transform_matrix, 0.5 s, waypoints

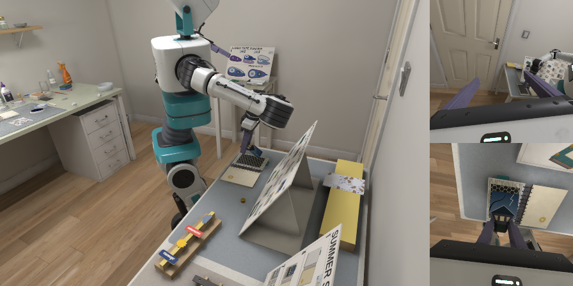R 267 -144 71, -17 15 -97, -67 -75 0, 35. L 314 314 416, 55 -76 -36, -66 -65 37, 128. Base. Camera -113 -1149 704, 20 85 -49, 96 -26 -6
right matrix: 0.727 -0.666 -0.168 0.267 -0.649 -0.746 0.147 -0.144 -0.223 0.003 -0.975 0.071; gripper: 0.035
left matrix: 0.513 -0.663 0.546 0.314 -0.033 -0.650 -0.759 0.314 0.858 0.371 -0.355 0.416; gripper: 0.128
base: 0.000 0.000 0.000

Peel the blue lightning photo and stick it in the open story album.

right matrix: 0.725 -0.672 -0.150 0.268 -0.660 -0.740 0.129 -0.143 -0.198 0.006 -0.980 0.051
